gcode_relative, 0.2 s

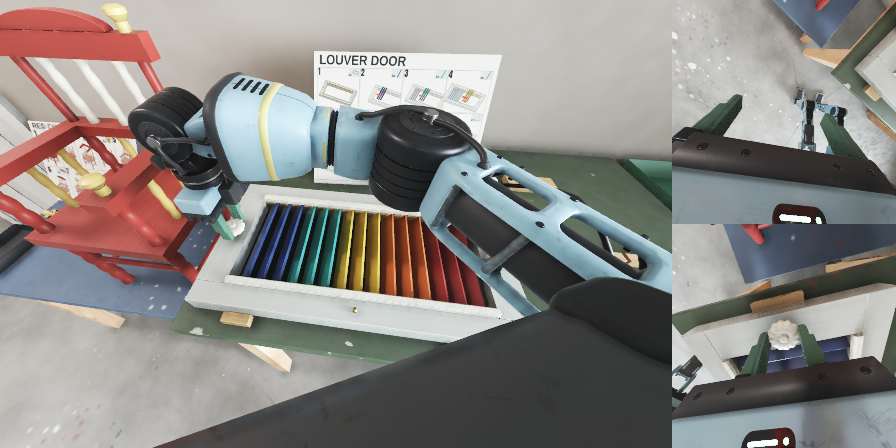R 536 101 910, 1 0 -100, 91 -40 1, 39. L 341 351 1029, 0 0 -100, 0 -100 0, 110. Base. Camera 202 -21 1261, 61 -18 -77, -28 -96 0

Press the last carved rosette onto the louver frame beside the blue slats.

T1 G91 G1 X-0.1 Y0.0 Z-8.1 A0.0 B0.0 C0.0 S29.9
